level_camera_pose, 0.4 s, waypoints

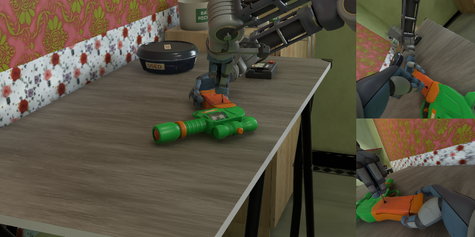R 71 424 1355, 8 45 -89, -100 0 -9, 43, tips 12 11 104, 20 67 105, 5 67 105, -9 37 46. L 89 375 1279, -8 99 9, -2 9 -100, 0, tips 13 -43 104, 20 -41 105, 5 -44 106, -9 -37 47. Camera 446, -1 33 95, 100 2 0
R518606589508545411400500491043t500500500i500500500m500500500r500500500 L522594570492599509498509400000t500500500i500500500m500500500r500500500

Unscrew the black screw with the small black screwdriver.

R518606589508545411400500491029t501517497i499493499m500492498 L522593569493599508498508400000t501489496i498505498m499508495
